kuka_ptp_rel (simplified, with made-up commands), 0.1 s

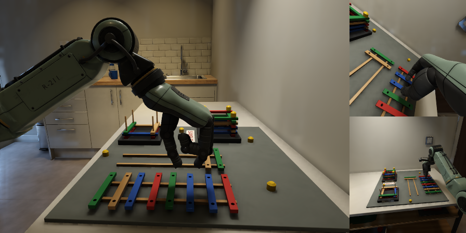R joints -4 12 109 -6 -85 9, 639 40 80, 0 0 -100, 99 -10 0, 11, tips 20 35 149, 21 77 150, 8 52 89, -13 48 80. Torso joints 690. Base. Camera 605 -366 284, 2 96 -26, 100 -3 -2

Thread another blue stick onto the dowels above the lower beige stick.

PTP_REL {A1 0.38, A2 -0.13, A3 -0.67, A4 0.22, A5 0.84, A6 -0.25}
GRIP(10.3)
